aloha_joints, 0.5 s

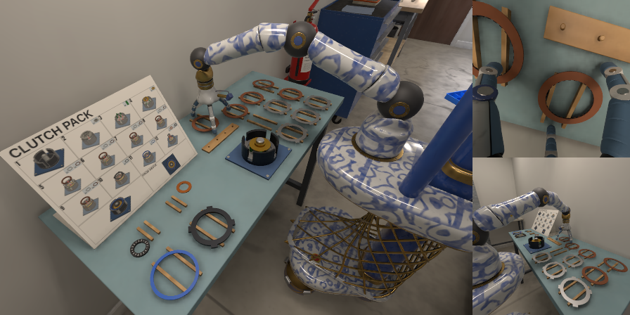R joints -9 62 17 51 -21 72 -51, 656 149 21, -2 -10 -99, 25 96 -10, 142, tips 0 -88 144, 76 44 143, -76 44 143. Torso joints 521. Base. Camera 82 780 604, 42 -59 -69, -81 -58 0
[-0.161, 1.083, 0.288, 0.895, -0.361, 1.252, -0.888, 1.00, 0.000, -0.088, 0.144, 0.076, 0.044, 0.143, -0.076, 0.044, 0.143, 0.521, 0.000, 0.000, 0.000]

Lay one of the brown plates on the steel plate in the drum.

[-0.161, 1.083, 0.288, 0.895, -0.361, 1.252, -0.888, 0.84, 0.000, -0.088, 0.143, 0.048, 0.028, 0.152, -0.048, 0.027, 0.152, 0.521, 0.000, 0.000, 0.000]
